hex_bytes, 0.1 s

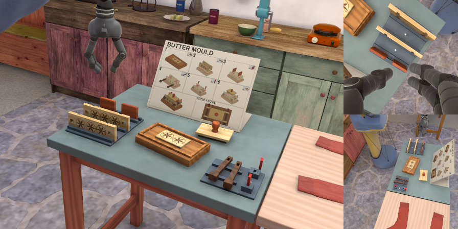R -207 442 1213, 0 100 0, -100 0 -6, 30, tips 0 -27 177, 15 25 178, -15 25 178. Base. Camera 652, 3 45 89, 100 -7 0

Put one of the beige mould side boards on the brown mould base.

86E80787480080066BCD9800800800800800800800800800800800800
